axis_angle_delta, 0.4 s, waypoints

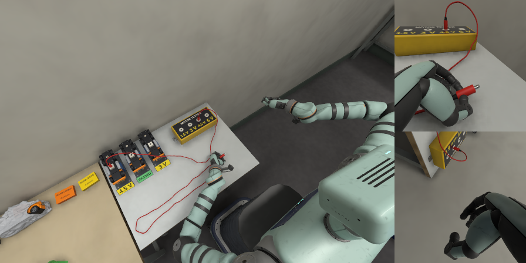R 500 -359 1000, 76 -48 -43, 55 84 3, 17, tips 14 19 90, 14 60 92, 5 37 63. L 440 -32 798, 1 -73 -68, -100 -4 3, 1, tips 15 -28 90, 15 -47 92, 5 -37 55. Base. Camera 229 294 1744, 38 -29 -88, -58 -81 1

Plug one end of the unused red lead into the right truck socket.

right gripper: 1.7; thumb: 0.0 -0.1 0.0; index: 0.0 0.0 0.0; middle: 0.0 0.0 0.0
left position: 0.0 -0.1 1.7; rotation: -0.90 0.22 -0.37 0.1; gripper: 0.0; thumb: 0.1 -1.1 -0.6; index: 0.2 1.1 -0.7; middle: 0.0 -0.1 -0.2
base: 0.0 0.0 0.0
